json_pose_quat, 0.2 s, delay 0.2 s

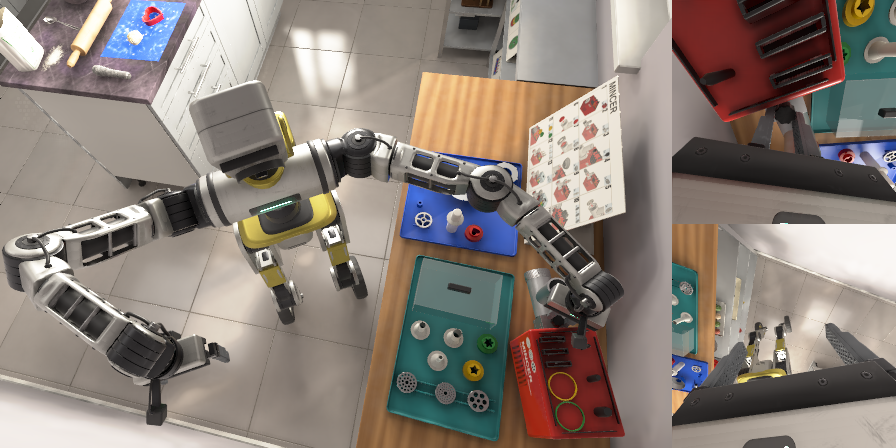R 404 -230 1260, 0 0 -100, 0 -100 0, 110. L 521 544 1020, 2 0 -100, -76 -64 -1, 26. Base. Camera 601 63 2076, -42 5 -90, 31 95 -9
{"right": {"position": [0.404, -0.230, 1.260], "rotation": [0.000, -1.000, 0.000, 0.000], "gripper": 0.110}, "left": {"position": [0.521, 0.544, 1.020], "rotation": [0.002, -0.907, 0.421, -0.010], "gripper": 0.026}, "base": [0.000, 0.000, 0.000]}

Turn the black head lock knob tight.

{"right": {"position": [0.404, -0.230, 1.259]}, "left": {"position": [0.520, 0.541, 1.020], "rotation": [0.004, -0.959, 0.282, -0.010], "gripper": 0.041}}
